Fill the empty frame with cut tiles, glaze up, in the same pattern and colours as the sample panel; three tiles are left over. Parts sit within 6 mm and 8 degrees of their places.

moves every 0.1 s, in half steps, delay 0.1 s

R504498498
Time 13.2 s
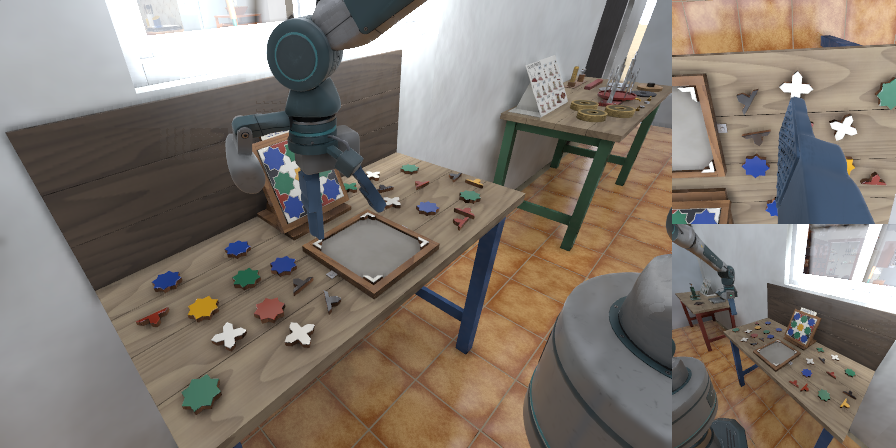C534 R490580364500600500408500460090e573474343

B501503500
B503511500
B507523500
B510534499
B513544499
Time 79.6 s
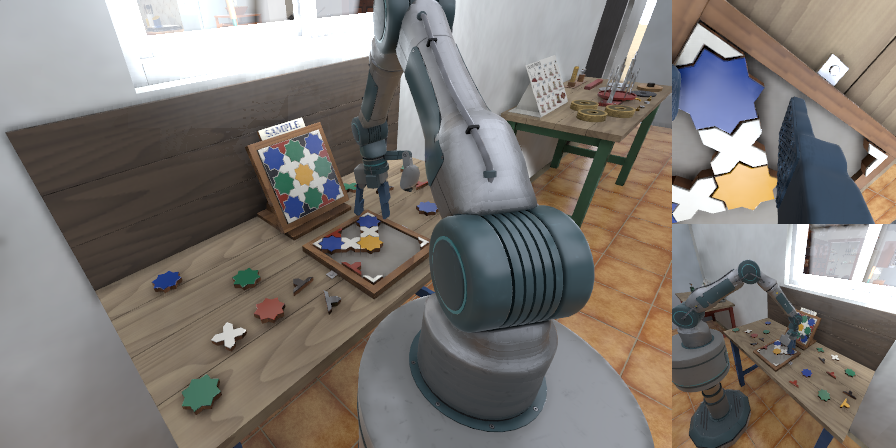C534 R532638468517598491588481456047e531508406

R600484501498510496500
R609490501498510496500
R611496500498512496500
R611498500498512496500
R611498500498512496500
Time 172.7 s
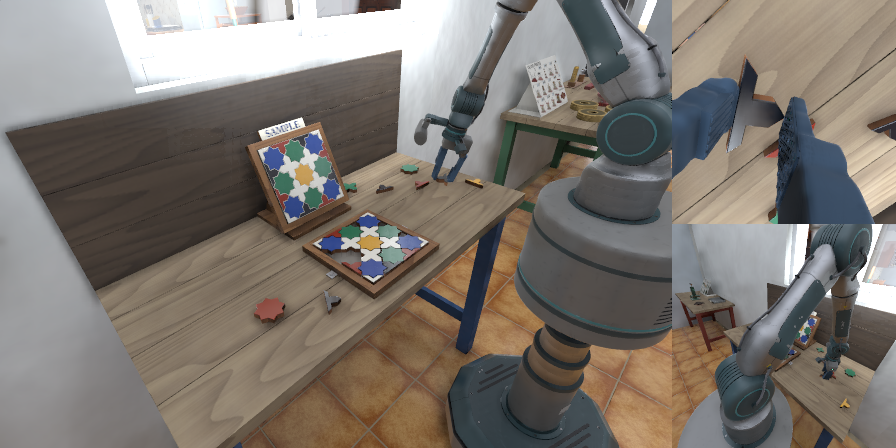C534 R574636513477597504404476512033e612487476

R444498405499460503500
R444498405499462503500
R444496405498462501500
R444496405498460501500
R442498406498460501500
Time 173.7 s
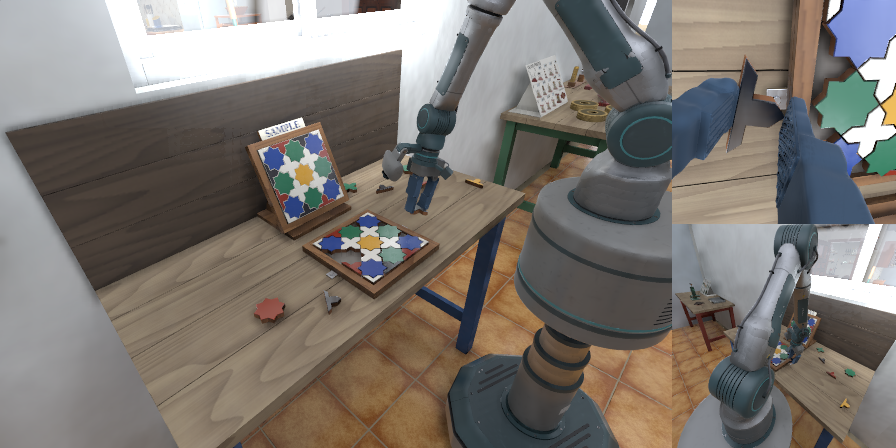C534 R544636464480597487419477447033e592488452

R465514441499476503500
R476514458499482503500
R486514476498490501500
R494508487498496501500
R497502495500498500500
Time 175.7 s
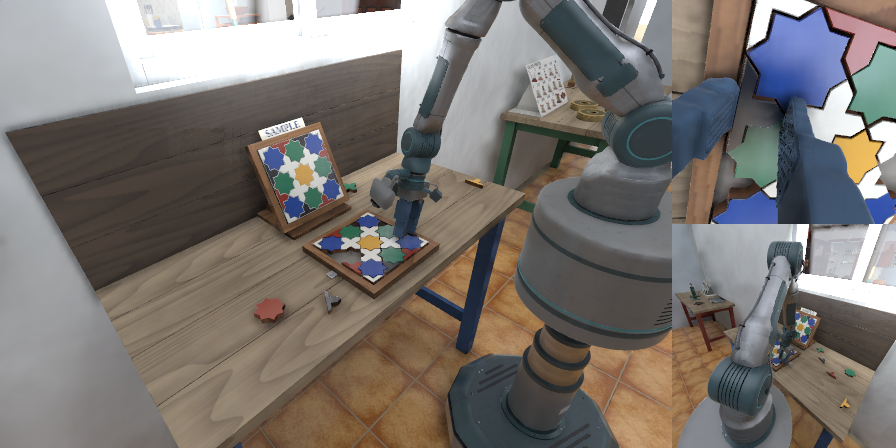C534 R537646451482597483429476434033e582495449

hold
R504498500
R504488500
R504478503500502500500
R508466516500510500500
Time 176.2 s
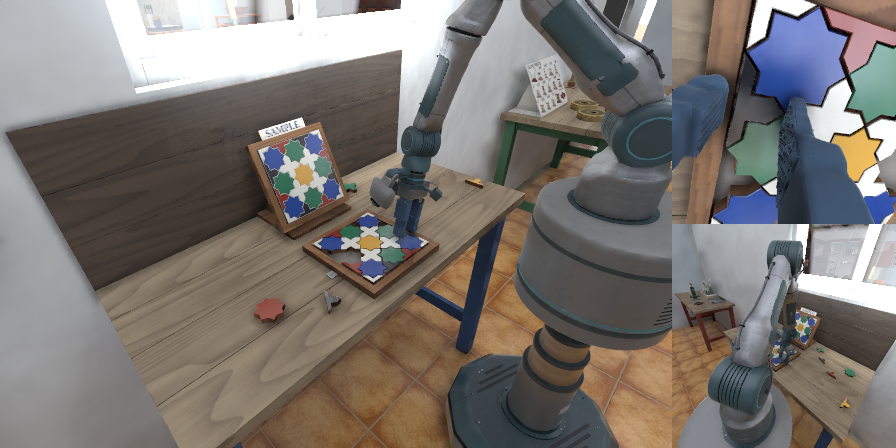C534 R537644451482597484429476434040e583493449

R514460535500520500506
R523464562500532500500
R529476584500544500500
R535488601500554500500
R536494609500558500500
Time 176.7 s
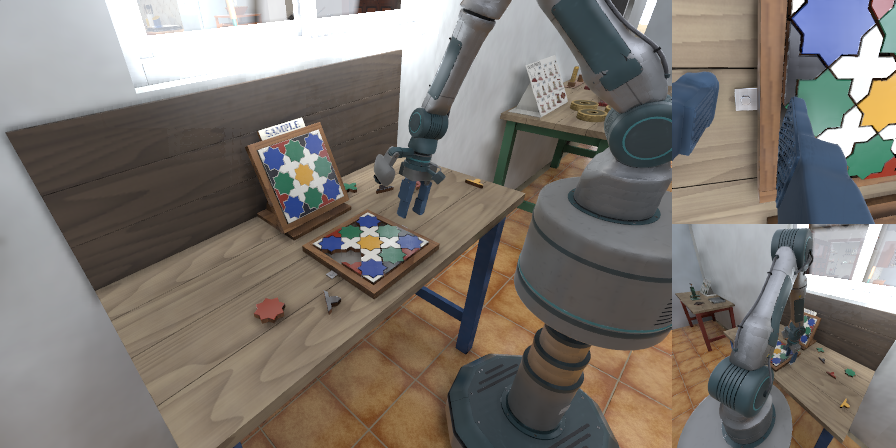C534 R542637469478597490411475461046e593488456

R540496612502560499500
R538498613502560499500
R538498613502560499500
R539498614502560499500
R539498614504560498500
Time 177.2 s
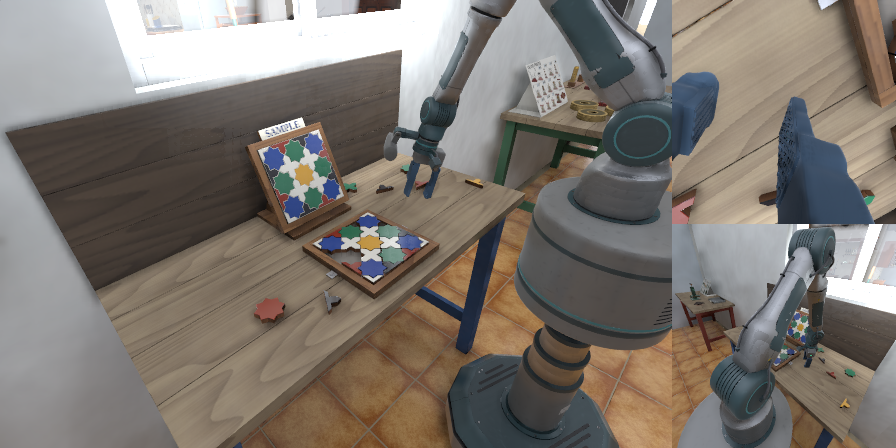C534 R552636499476597502404476513046e600489469

R538500613504562498500
R538500613504562498500
R538500613502560499500
R536504605502554499500
R532510591504548498500
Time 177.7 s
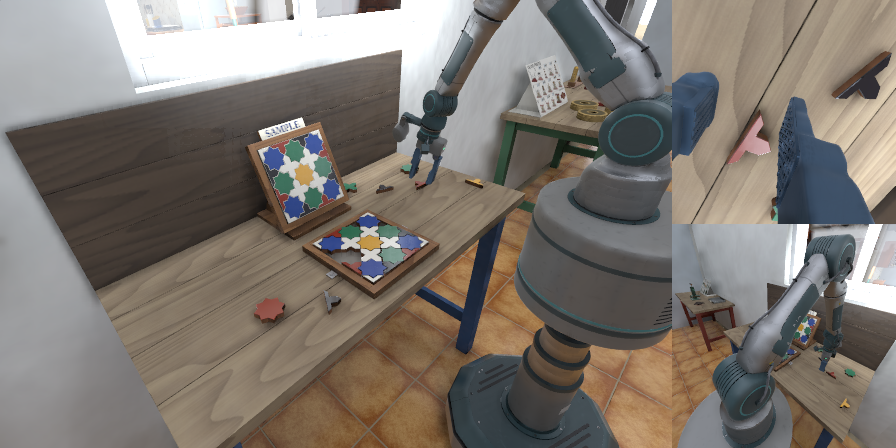C534 R561637529481597514424476561046e606494480

R524516568504538500500
R517518550503528501500
R512514530502516499500
R505508515502508499500
R502504504
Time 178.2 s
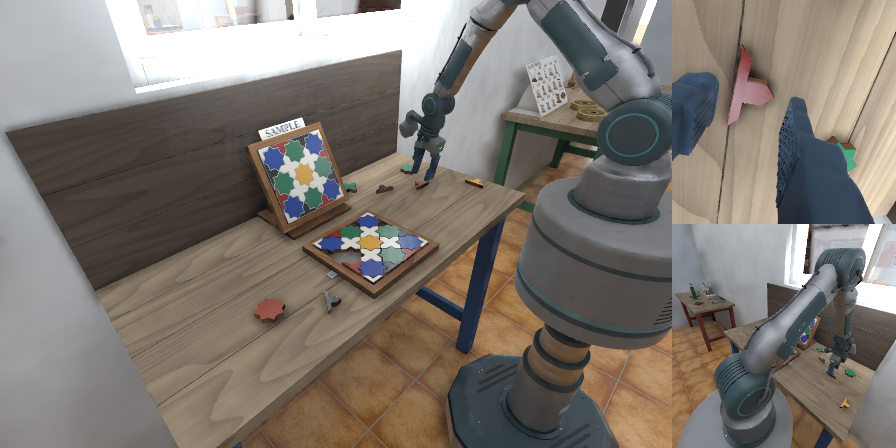C534 R565641541485597519439476576046e606499486

hold
hold
hold
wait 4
R499510498
R498522496
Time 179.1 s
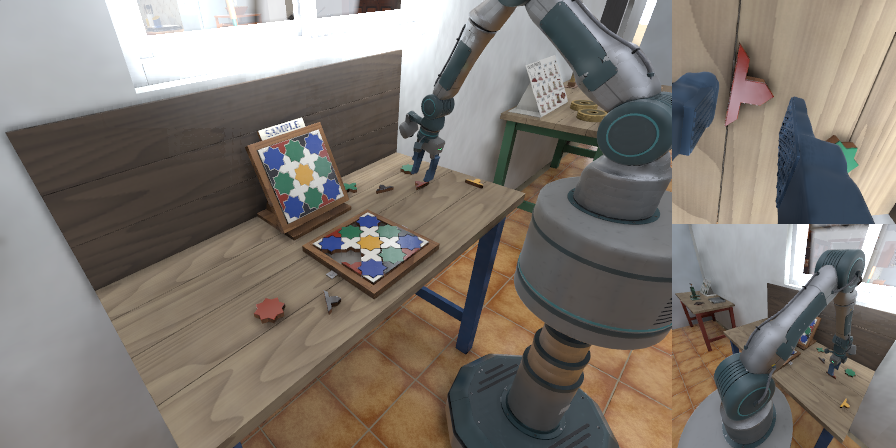C534 R564642541485597519440476576046e605500486

R499530498
R501528497
R502522499
R502512499
R504506498
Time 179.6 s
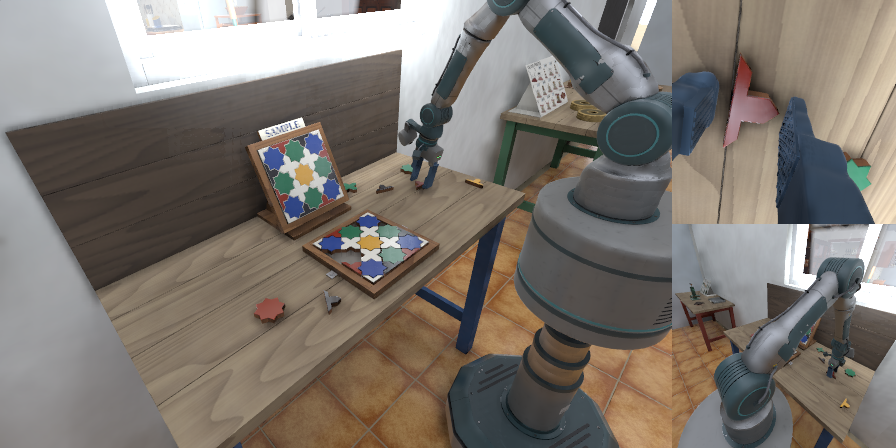C534 R564649541485597519440476576046e603505489

R502500499500500500478
R502498499
hold
hold
R502496499
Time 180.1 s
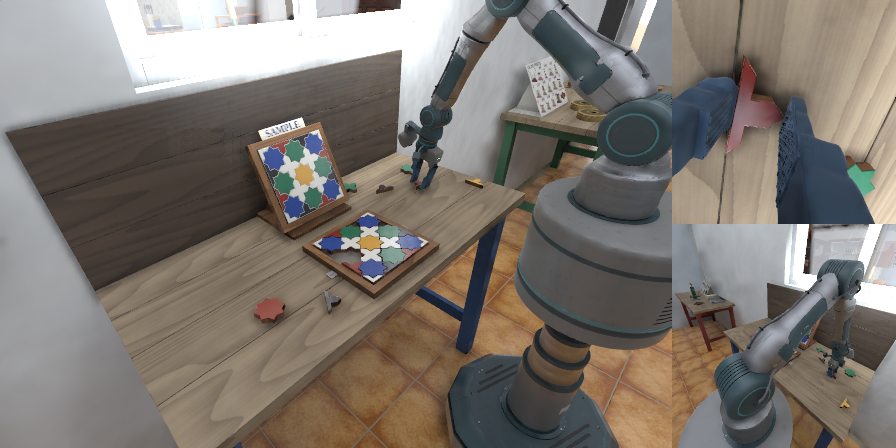C534 R564650541485597519440476576033e603505489

R501486497
R501476497500498500500
R498460490500494500500
R492450479500488500500
R478446457500474500500
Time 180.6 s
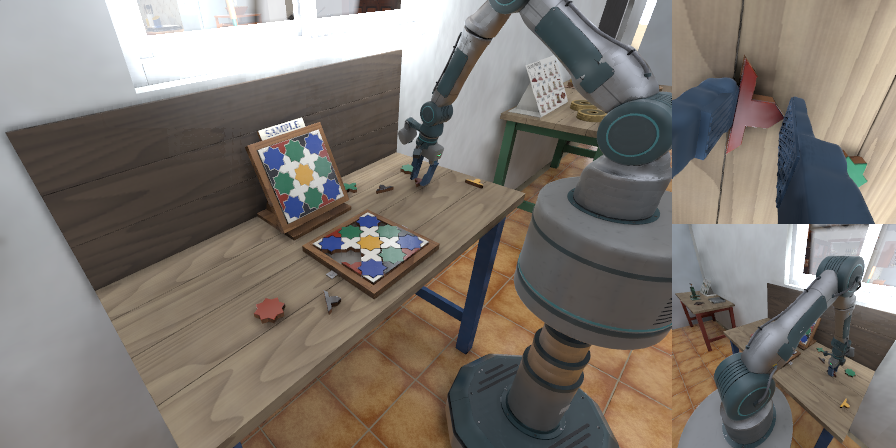C534 R564644540484597519437476574033e605500486

R466454432500460500500
R454470413498448501500
R450482404498440501500
R446492400498436501500
R447496397498436501500
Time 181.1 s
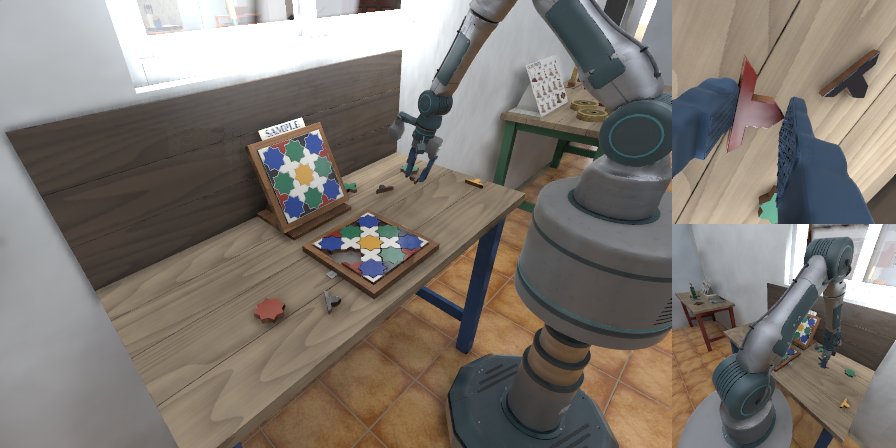C534 R553636520479597511412476541033e601492474

R447498397498436501500
R447498399498436501500
R446498400498436501500
R447498399496436502500
R447498399496438502500
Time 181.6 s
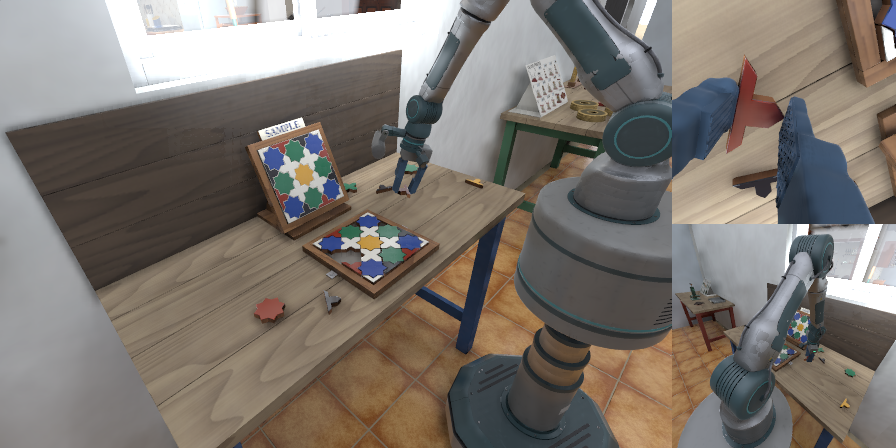C534 R539636493477597498404476486033e593492464

R448500401498438501500
R452506408498442501500
R458510420498450501500
R469514439498462501500
R479516457498472501500
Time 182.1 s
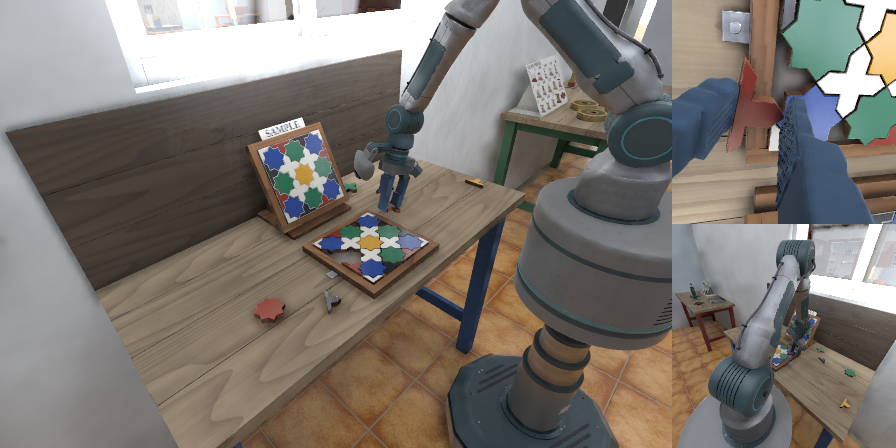C534 R526638470481597486423477441033e584495456

R490514474498484501500
R496508486498492501500
R499502494
hold
hold
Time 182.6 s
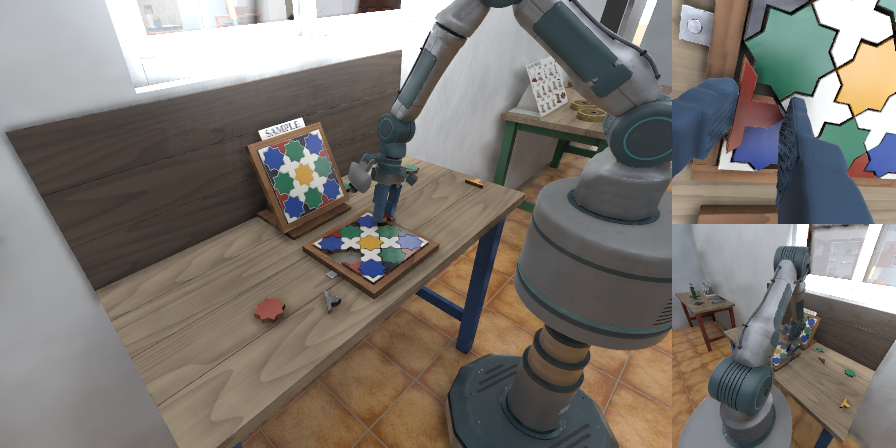C534 R524641465482597483430476433033e582498455

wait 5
R504502500
R507508501500502500500
R506512499
R504514498501502502500
R502512499
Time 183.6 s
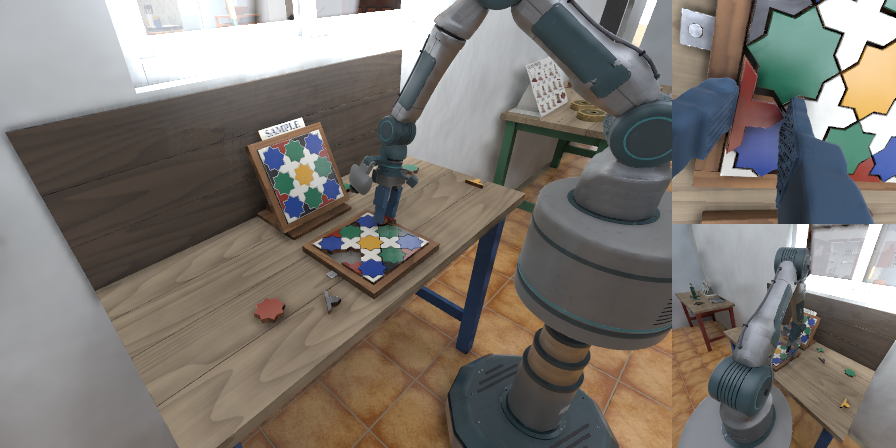C534 R524643465482597483429476434033e581499456

R502510499
R502506499
hold
R502498499
R502498499500500500510
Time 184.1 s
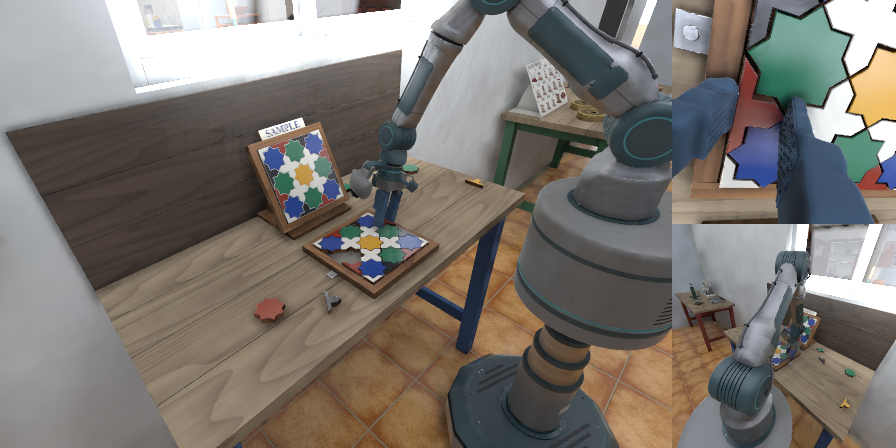C534 R524646465482597484429475434033e580500456

R502498499500500500506
hold
hold
R502496499
R502488499
R504476503500502500500
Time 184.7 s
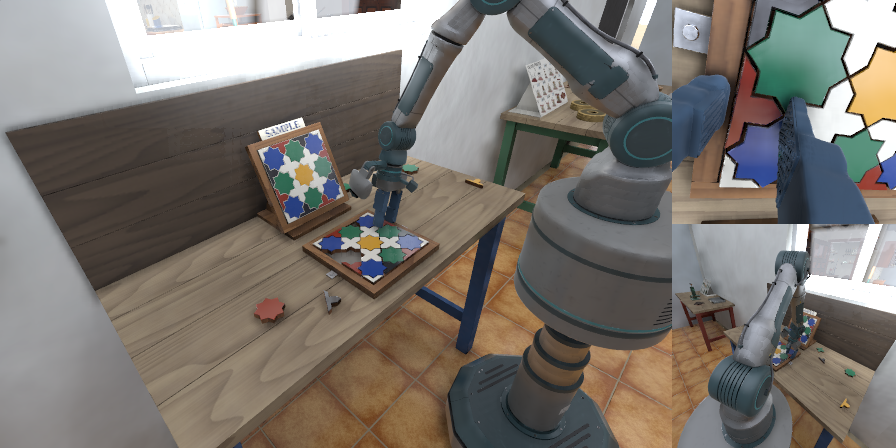C534 R524645465482597483429476434039e580500456

R506464517500514500500
R507458539500530500507
R511466561500548500500
R514476580500562500500
R514488591502572499500
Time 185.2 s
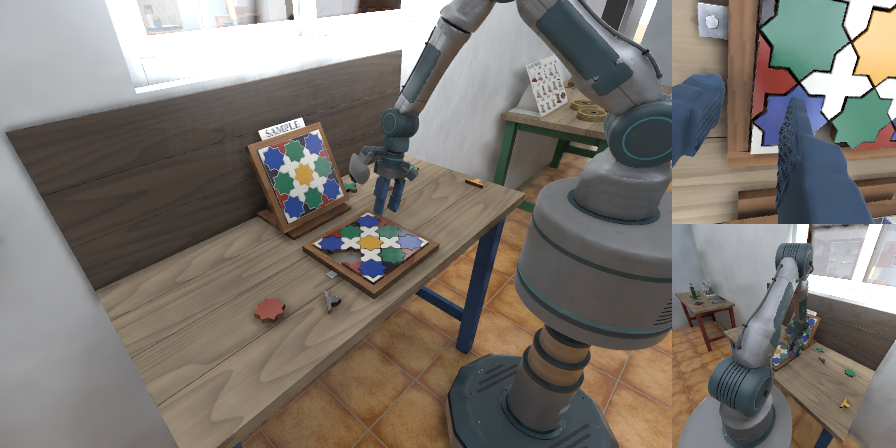C534 R525637475478597488414475455046e586495459

R514492600502578499500
R515496601502580499500
R516496603502580499500
R516498603503580501500
R514498604503580501500
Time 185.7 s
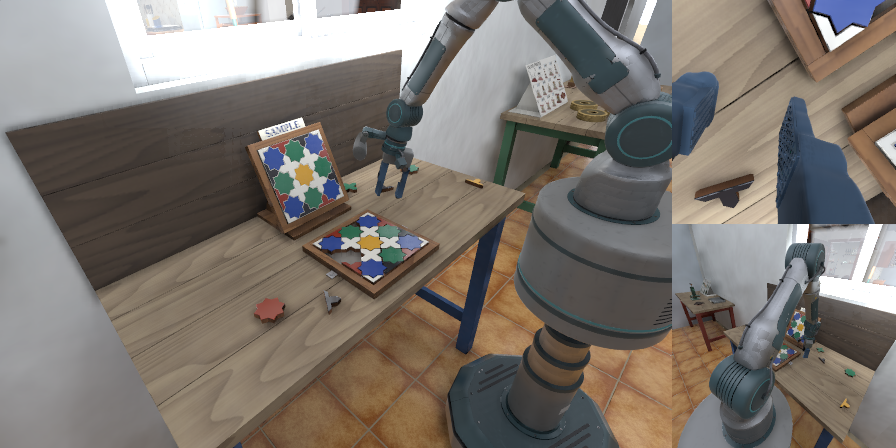C534 R528636501477597505406476522046e590497467

R516500603502580499500
R515500601504580498500
R515504592504574498500
R513508583504564498500
R511514566502550499500
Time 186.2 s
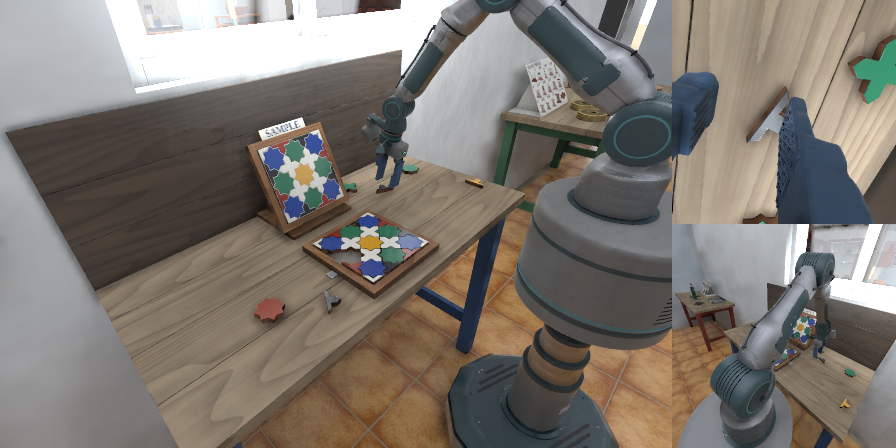C534 R532637527486597519442476578046e589504476

R508516549502538499500
R506512531502524499500
R504508514502512499500
R504502505
hold
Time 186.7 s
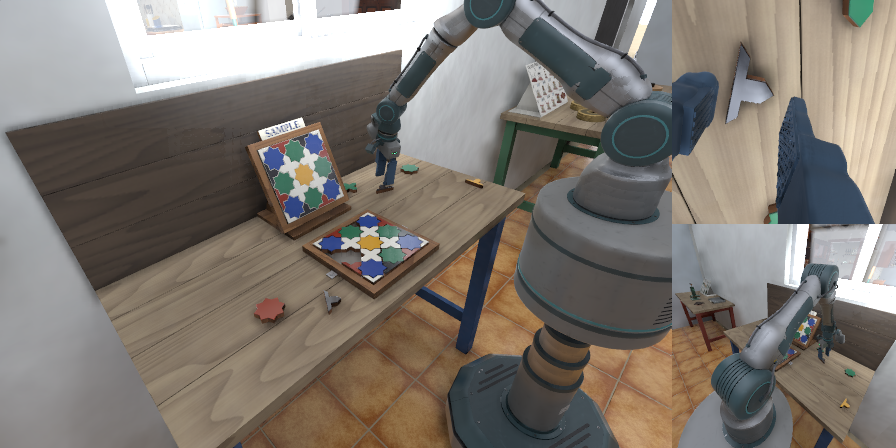C534 R533641537492597522463476590046e588509479

R502498499
hold
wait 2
R501510497501500502500
R500524496
R500532496
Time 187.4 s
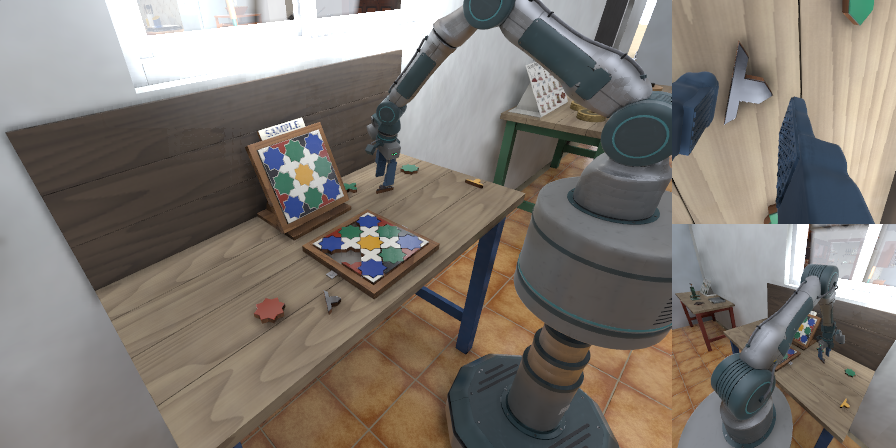C534 R532643537491597523464476590046e587511480

R499528498
R502520499
R504512498
R504504498
R502502499501500502477
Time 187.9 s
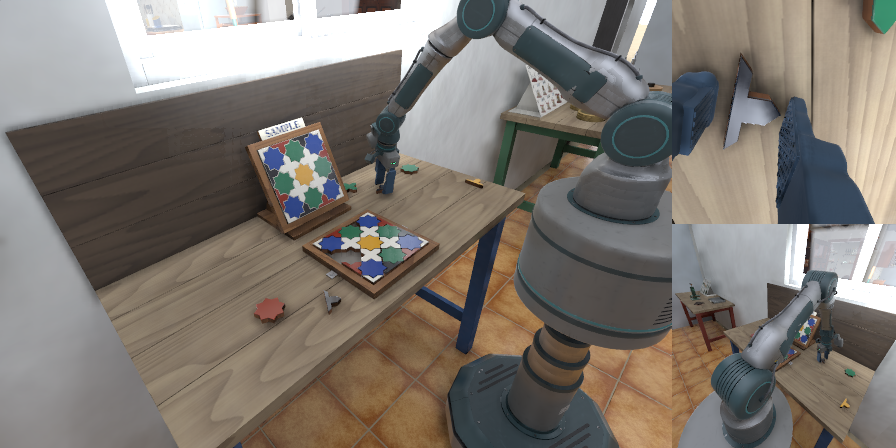C534 R532649536491597523464476590046e585514481

hold
hold
hold
R504494498
R504486498
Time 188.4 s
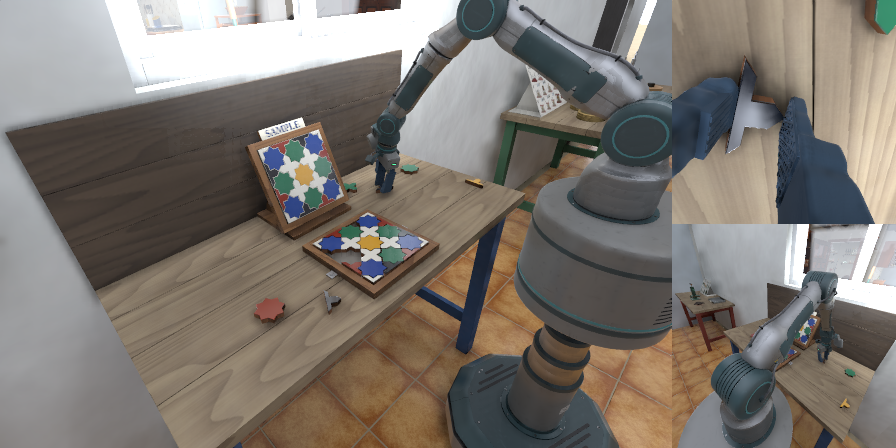C534 R532650537490597523464475590033e585514481

R501474497500498500500
R499460489500488500500
R497450479500474500500
R494452468500458500500
R489460459498442501500
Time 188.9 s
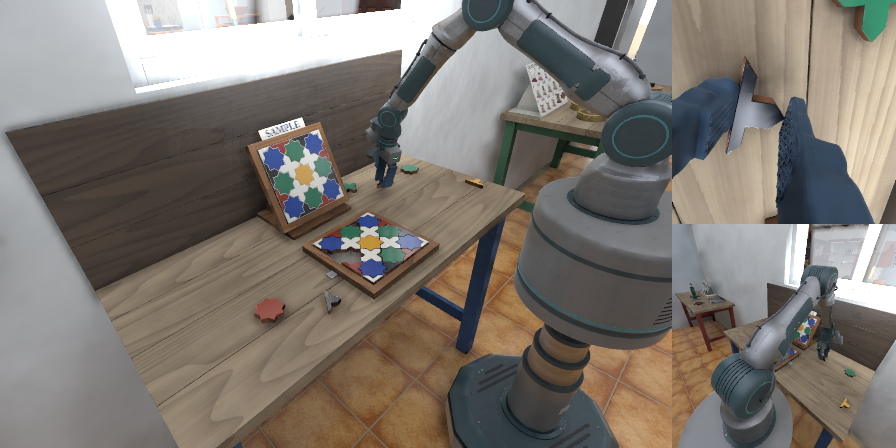C534 R531641534488597522452475584033e588506478

R486472451498432501500
R486480447498426501500
R485488445498424501500
R485490445498424501500
R485494445498424501500
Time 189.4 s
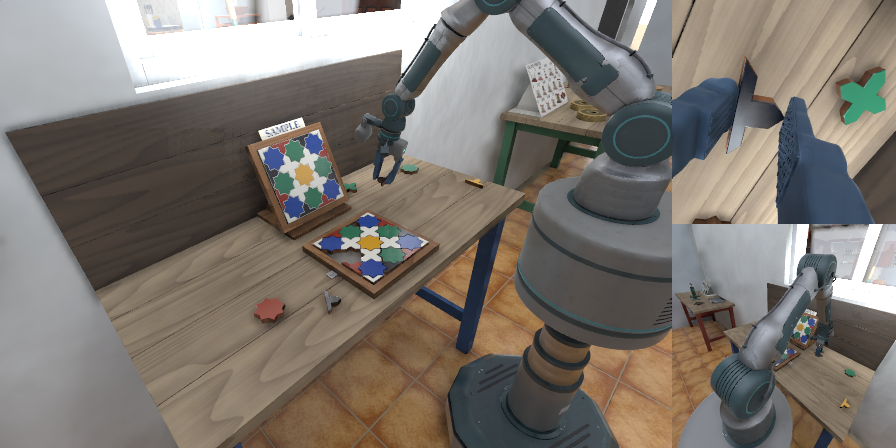C534 R527636521477597510411475539033e590501474

R485496445498422501500
R485498445498422501500
R485496445498424501500
R487496444498424501500
R486496447500424500500
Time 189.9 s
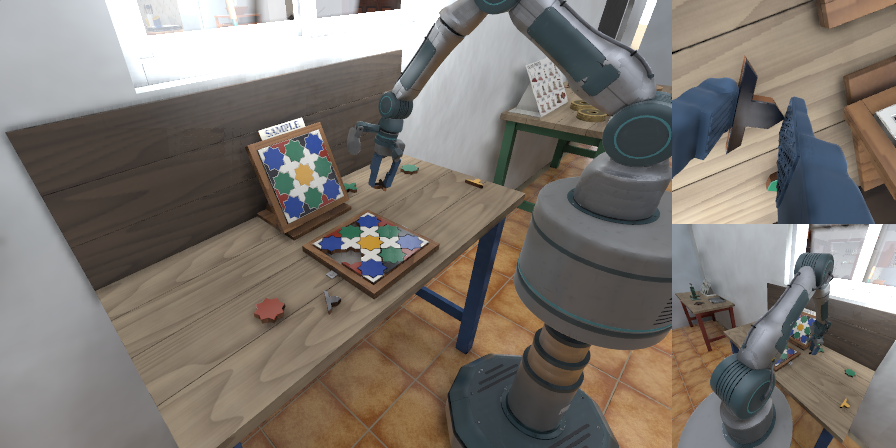C534 R523636506476597493407475473033e588502472

R486498447500422500500
R487498444498424501500
R485496445498424501500
R485496445498424501500
R486498447500424500500
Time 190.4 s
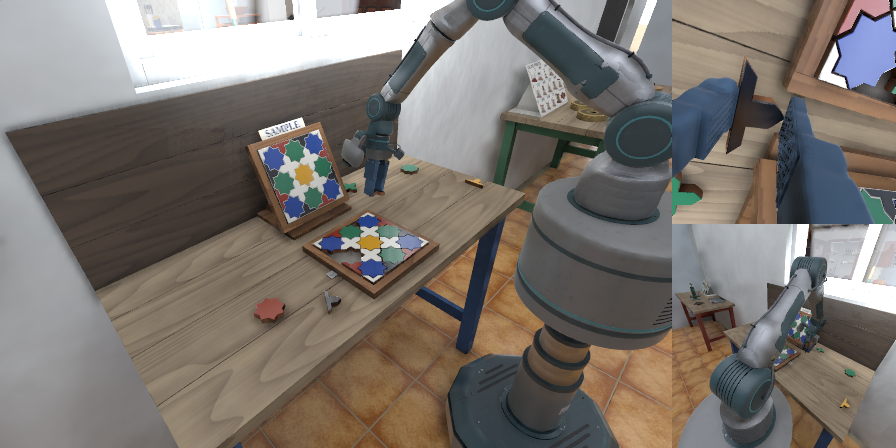C534 R518636492486597480447475419033e582505468

R488498446500424500500
R488498446500424500500
R486500447499424498500
R485502445497426499500
R485504445498426501500
